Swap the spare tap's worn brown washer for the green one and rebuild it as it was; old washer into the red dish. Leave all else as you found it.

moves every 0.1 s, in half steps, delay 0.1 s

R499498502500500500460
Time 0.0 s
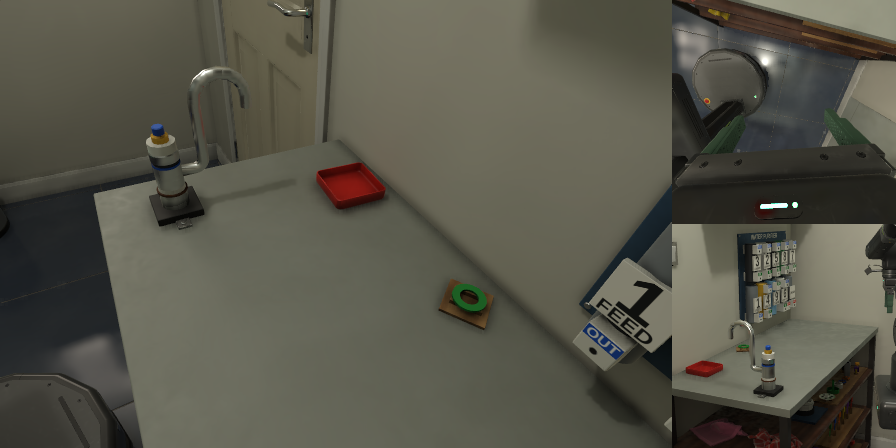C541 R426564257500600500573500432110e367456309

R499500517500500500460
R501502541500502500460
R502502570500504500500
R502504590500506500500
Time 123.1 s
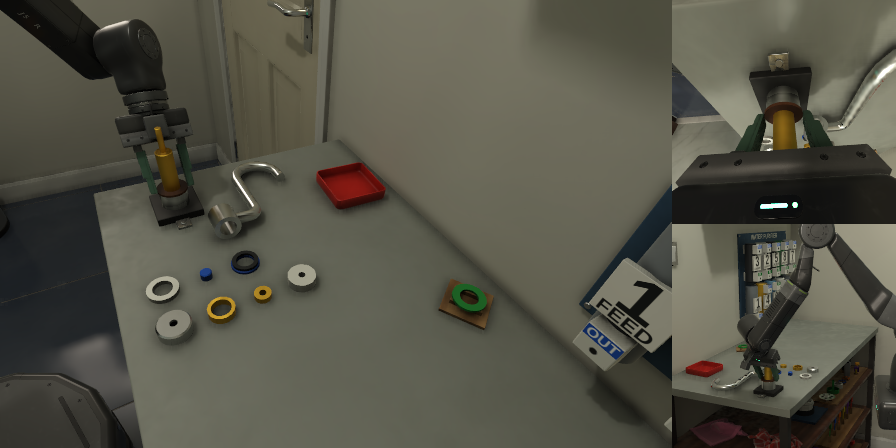C541 R435609395525587457586500550051e381482388

R498442499
R498424499500500500500
R498414499
R498412499
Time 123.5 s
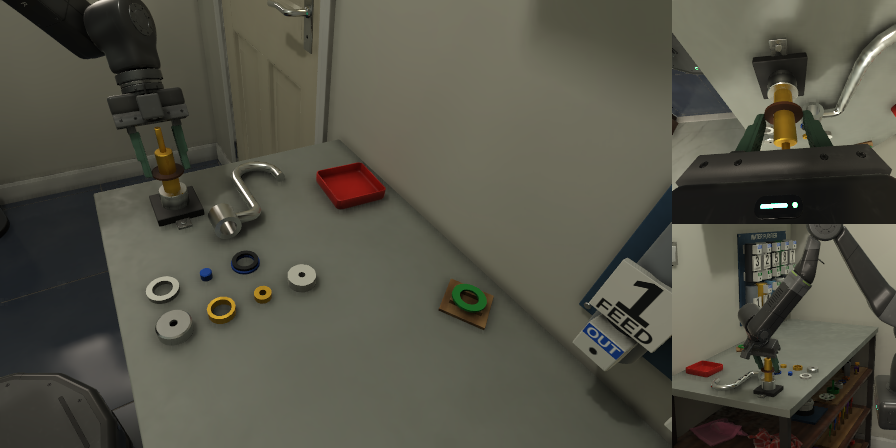C541 R435598395525587457586500550051e377476383

R501412498
R501412498
R510420500
R532440507500496500500
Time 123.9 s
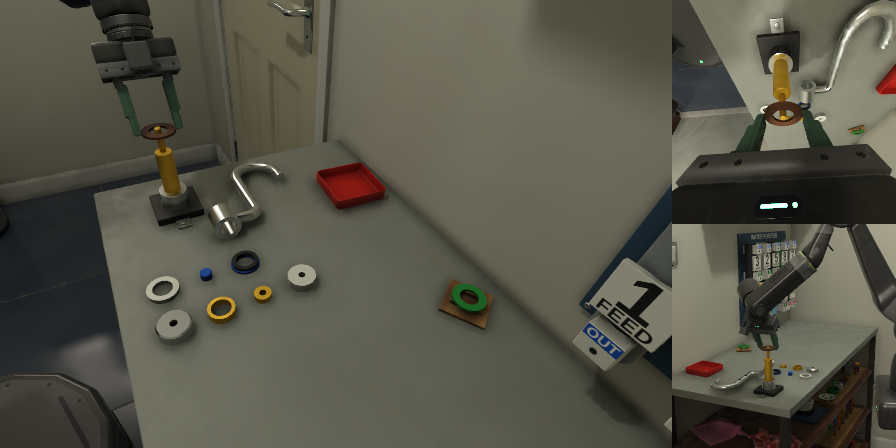C541 R435579395525587457586500550051e370467373

R559462515500492500500
R583482523498490499500
R598496527498488499500
R603500526500488500500
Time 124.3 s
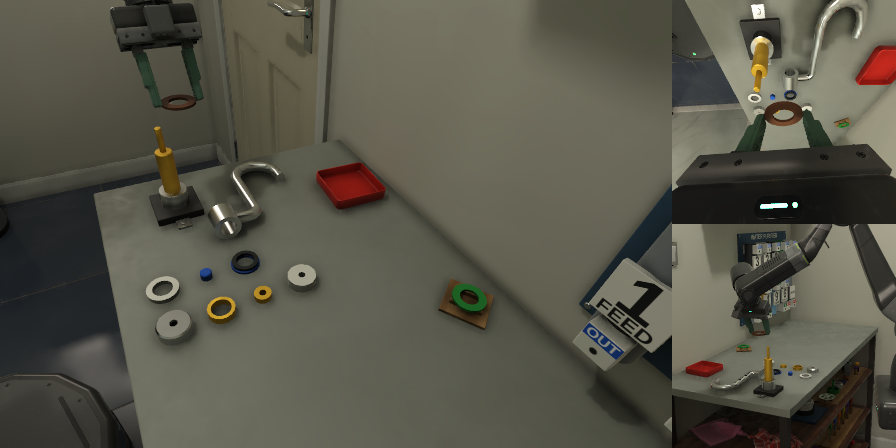C541 R447570399527587458584500554051e374468373

R603500526501486498500
R603500526501486498500
R602504527501486498500
R602510527501484498500
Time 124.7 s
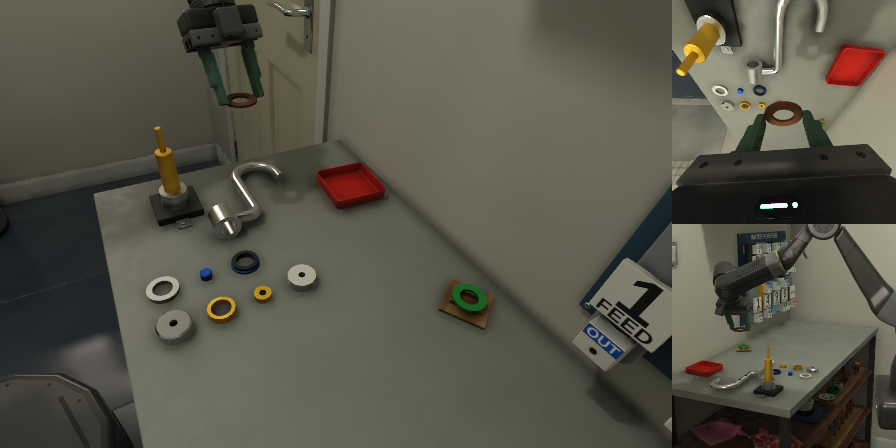C541 R470570405530587461578501562051e387478378

R602516527500482497500
R599524528500480497500
R597534528501480498500
R591546526501480498500
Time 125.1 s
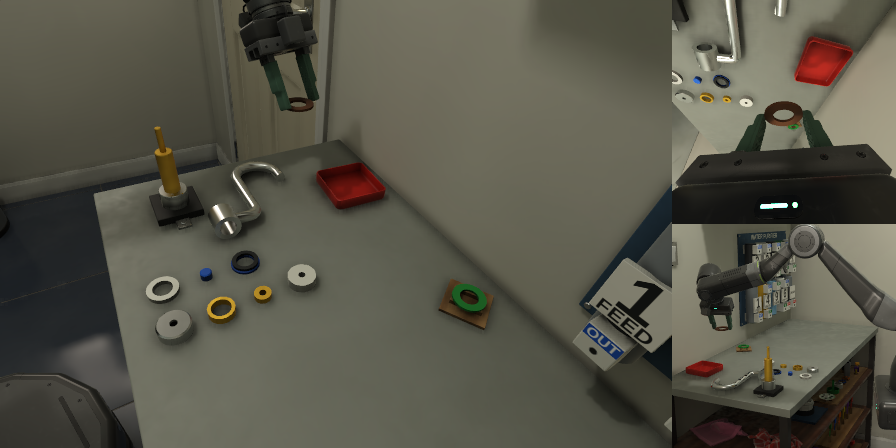C541 R493574411535587465570501572051e400492384

R580562523501482498500
R567576521501482498500
R551588516501482498500
R532596511501482498500
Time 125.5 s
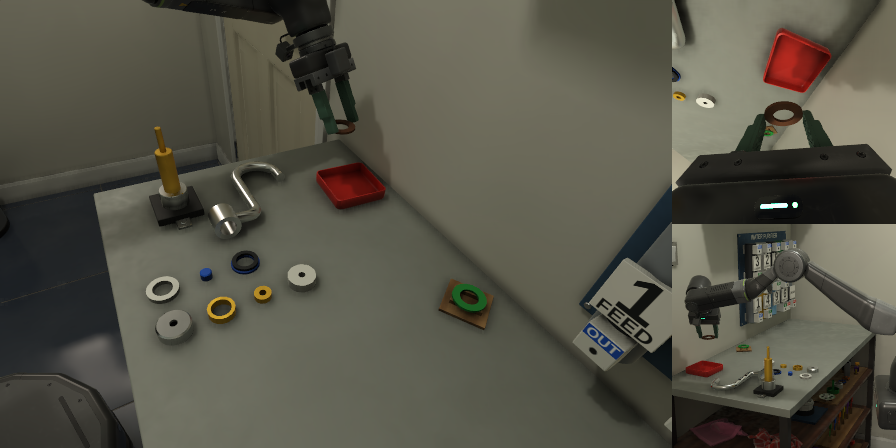C541 R511587416540587470559501580051e412512388

R515590506501486498500
R503570502501490498500
R499546502
R497520500
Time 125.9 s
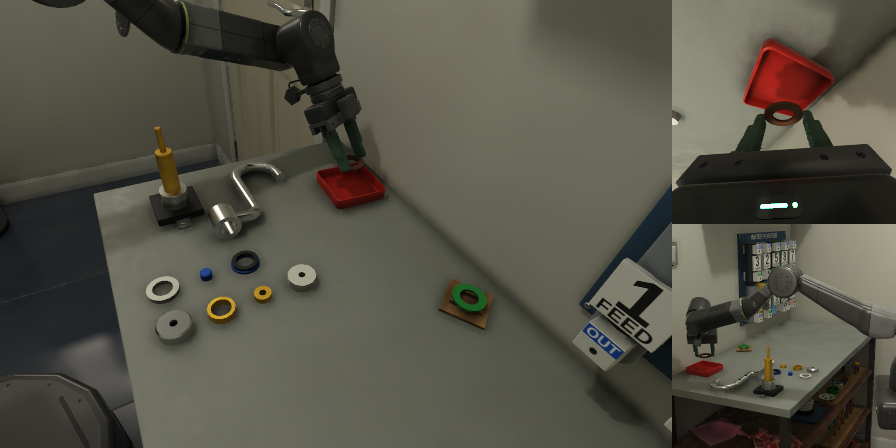C541 R516606418543587475551500586051e416522390

hold
hold
hold
R502514501
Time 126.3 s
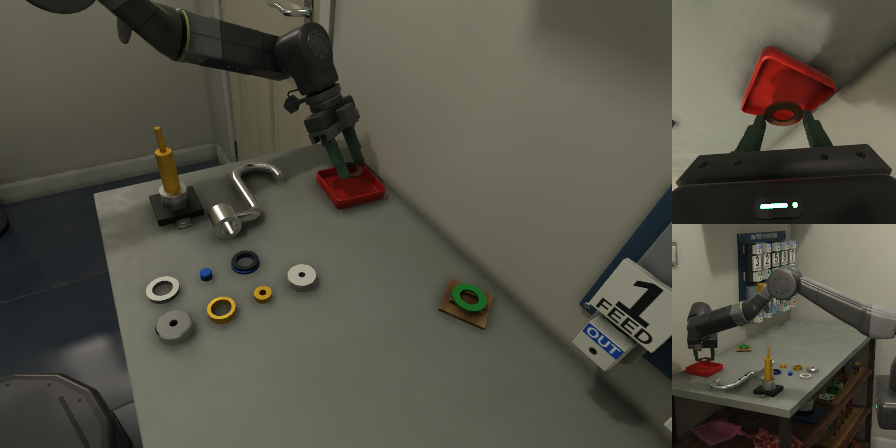C541 R516608418543587475550499586051e416524390

R506532502
R504538501
R500532500
R498526499
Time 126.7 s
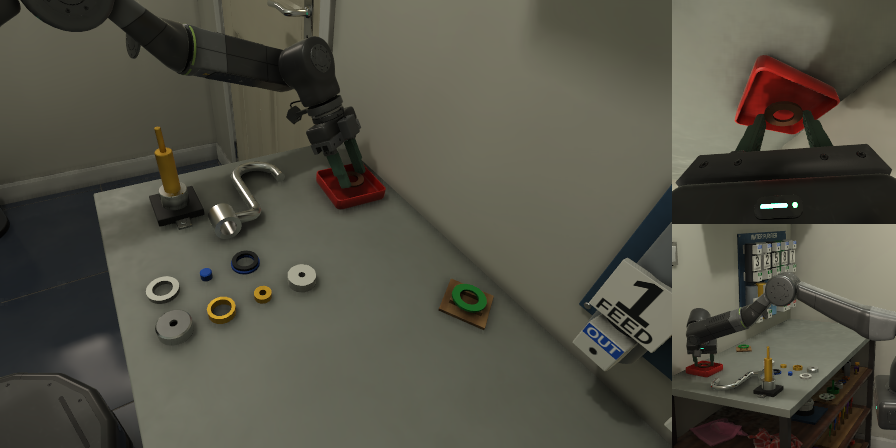C541 R517615418543587475550500586051e418529391

R498520499
R498510499
hold
hold
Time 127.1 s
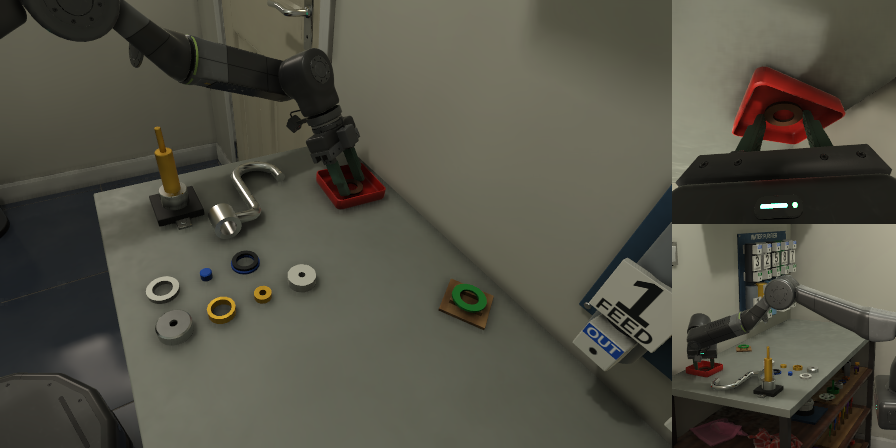C541 R517619418543587475550500586051e418532391

hold
hold
R497496500
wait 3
R498498499500500500510
hold
hold
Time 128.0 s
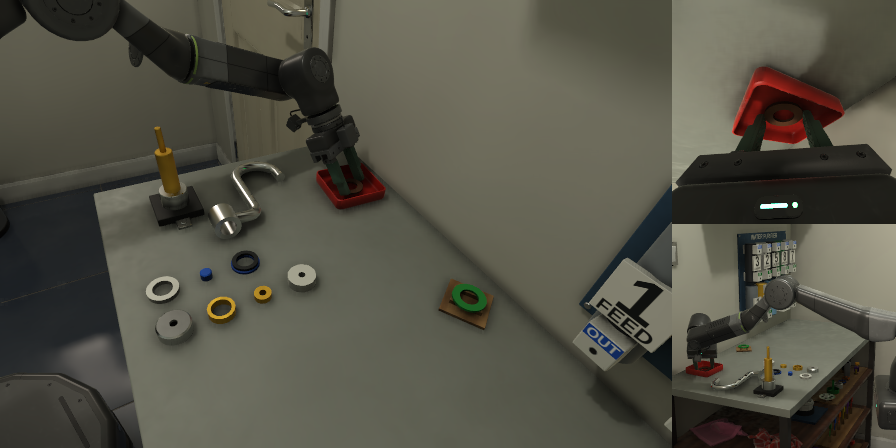C541 R517619418543587475550500586051e418531391

hold
R497486500
R497464500
R500444497
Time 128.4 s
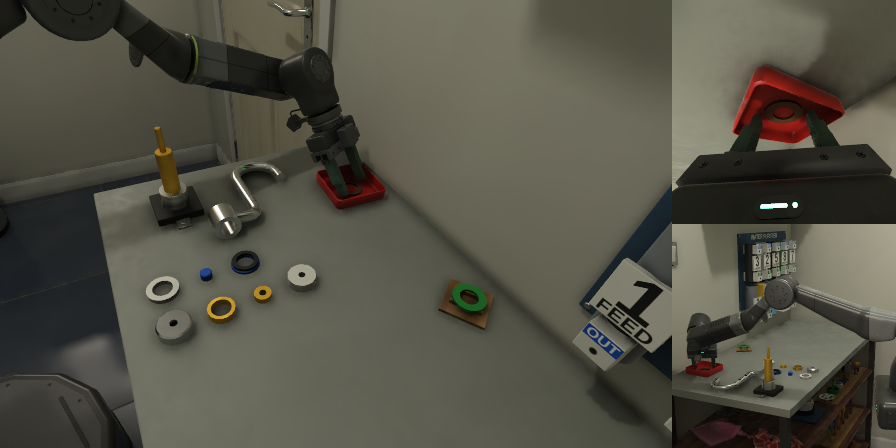C541 R517618418543587475550500586061e418531391

R502432491
R509438474
R519462452500498500500
R529488432500496500500
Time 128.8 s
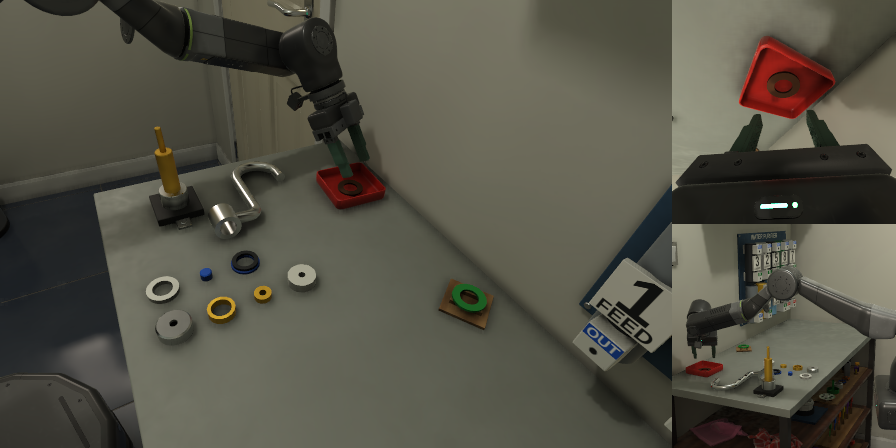C541 R518605416544587475550500587061e417523389

R535500421500496500500
R538506413500496500500
R539506409500496500500
R539506412500496500500
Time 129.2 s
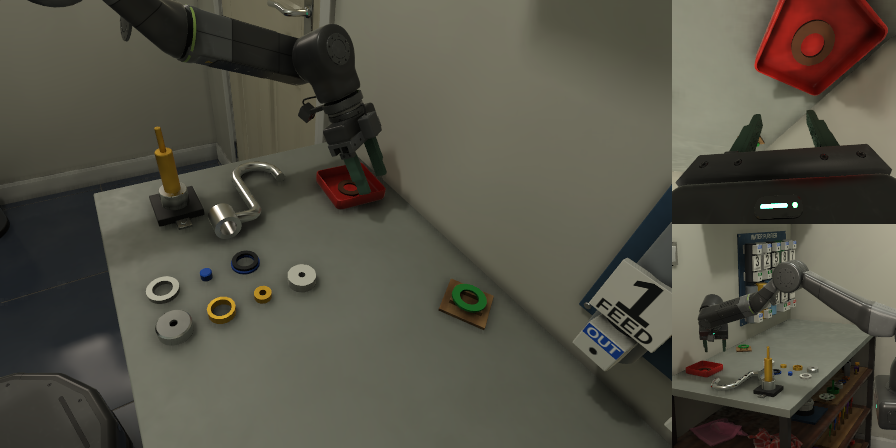C541 R526605400544587477547500588061e422519380

R537506415500496500500
R530506427498496499500
R521504446
R511500468
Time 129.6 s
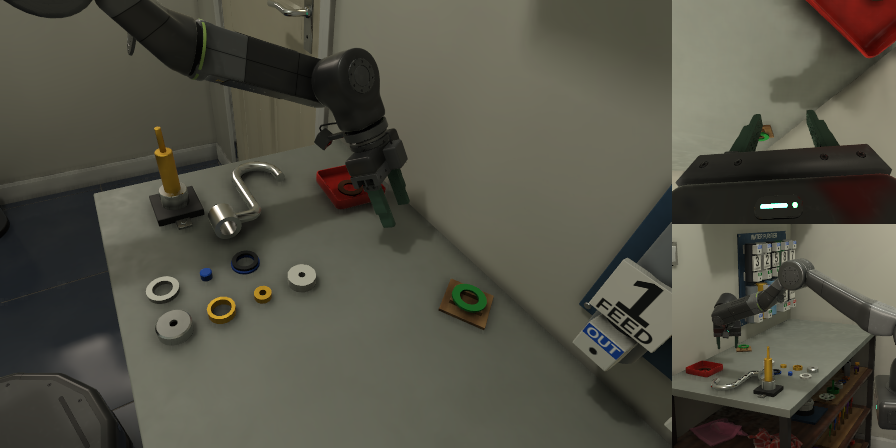C541 R534606381544587478545500589061e427519370

hold
R498498499
hold
hold
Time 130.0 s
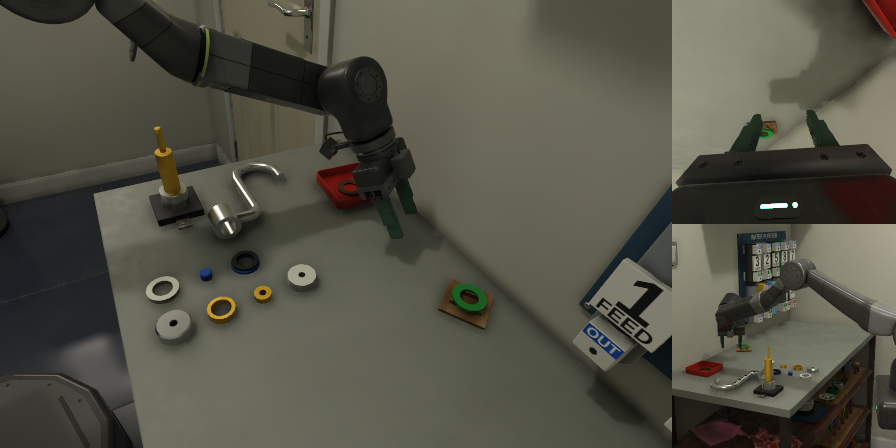C541 R536607377545587478545500590061e428520368

B499496500
B498485500
B495470500
B493456500
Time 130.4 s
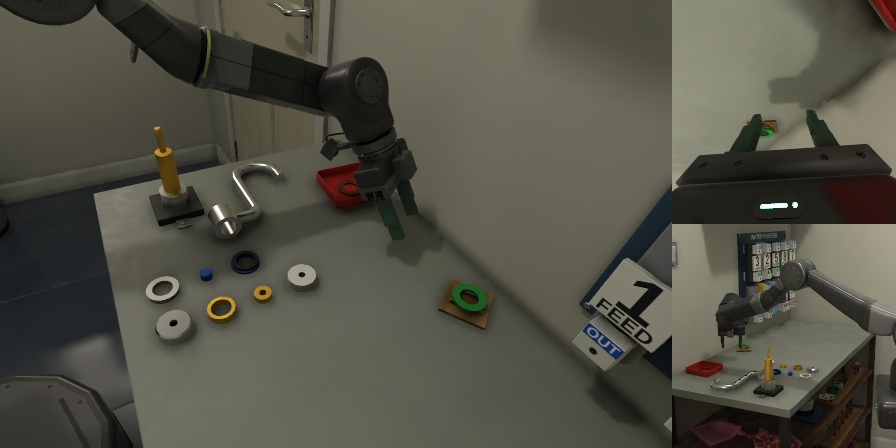C541 R537607376545586477545500590061e430520366

B492448500
B492446500
B492449500
B493457500
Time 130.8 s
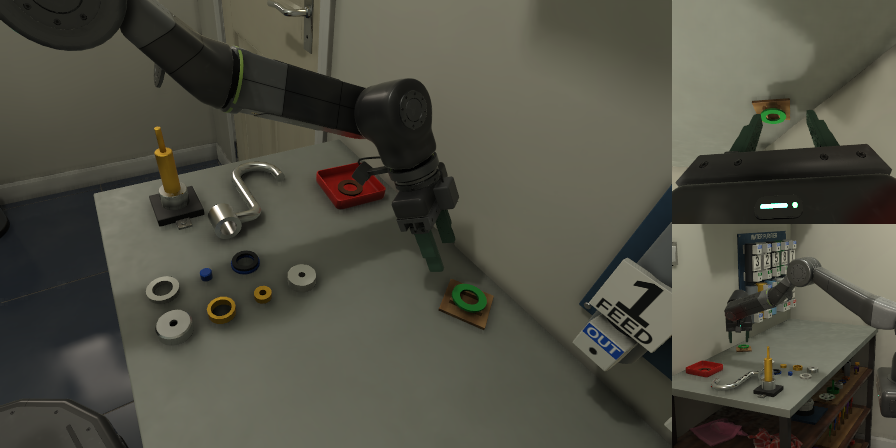C541 R551607358545587478545500589061e443520349

B495470500
B498485500
hold
hold
